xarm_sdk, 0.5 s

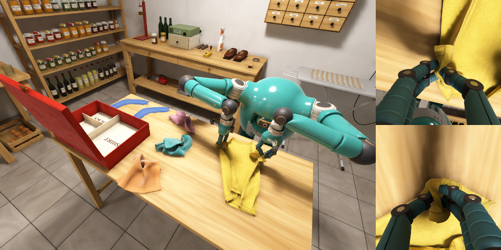R 424 -168 44, 0 0 -100, -100 1 0, 1, tips 0 -12 147, 12 6 147, -12 6 148. L 412 46 79, -1 -1 -100, 27 -96 0, 0, tips 0 8 146, 12 -4 148, -12 -4 147. Base. Camera 1116 -7 714, -68 -37 -63, -51 86 5
right.set_servo_cartesian([423.7, -168.1, 44.0, 179.8, 0.1, -90.6])
right.set_gripper_position(5)
right.move_thumb(0.0, -11.7, 146.8)
right.move_index(11.5, 6.4, 147.3)
right.move_middle(-11.5, 5.9, 148.3)
left.set_servo_cartesian([412.0, 46.3, 78.6, 179.9, 0.6, 15.9])
left.set_gripper_position(0)
left.move_thumb(0.0, 7.9, 145.9)
left.move_index(11.5, -4.2, 148.1)
left.move_middle(-11.5, -4.4, 146.8)
base.move(0.0, 0.0, 0.0)

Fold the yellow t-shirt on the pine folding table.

right.set_servo_cartesian([423.6, -167.7, 44.0, 179.8, 0.1, -90.6])
right.set_gripper_position(0)
right.move_thumb(0.0, 19.5, 128.2)
right.move_index(11.5, -17.2, 134.6)
right.move_middle(-11.5, -19.1, 134.4)
left.set_servo_cartesian([411.9, 54.9, 79.7, 179.9, 0.6, 14.0])
left.move_thumb(0.0, -20.5, 128.4)
left.move_index(11.5, 21.4, 134.1)
left.move_middle(-11.5, 16.9, 134.4)
